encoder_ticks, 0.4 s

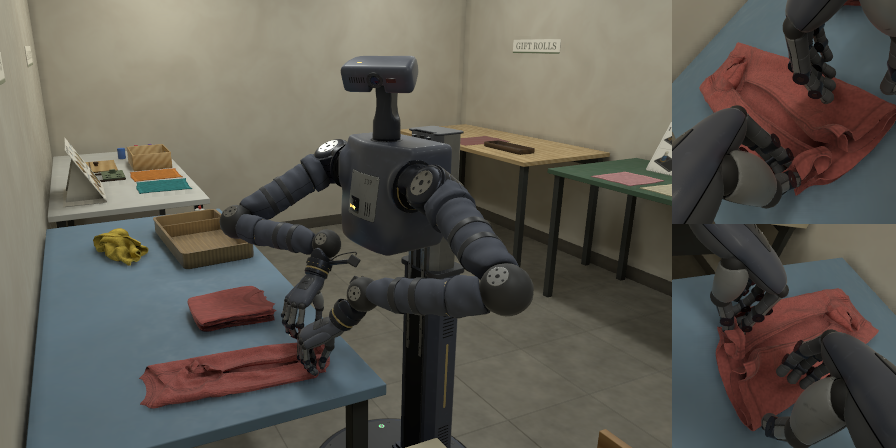R joints 63 13 -105 128 -162 91 -81, 317 68 47, -1 10 -100, 94 35 2, 42, tips 15 19 125, 21 75 125, 4 75 125, -13 76 122, -27 78 109. L joints 36 70 -75 135 29 -44 46, 354 170 21, -4 -9 -99, -82 57 -2, 1, tips 16 -37 125, 21 -53 126, 4 -53 126, -13 -47 122, -28 -49 109. Torso joints 694. Base. Camera 905 1227 724, -48 -83 -30, -87 50 -1
2770,2201,857,3509,210,3083,1127,42,15,19,125,21,75,125,4,75,125,-13,76,122,-27,78,109,2462,2845,1189,3583,2380,1551,2568,1,16,-37,125,21,-53,126,4,-53,126,-13,-47,122,-28,-49,109,694,0,0,2048

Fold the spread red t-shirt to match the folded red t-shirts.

2773,2198,806,3477,183,3042,1159,41,15,19,125,21,75,125,4,75,125,-13,76,122,-27,78,109,2472,2847,1179,3582,2379,1553,2572,0,20,-76,103,19,-28,115,5,-41,119,-13,-47,122,-28,-50,109,693,0,0,2048
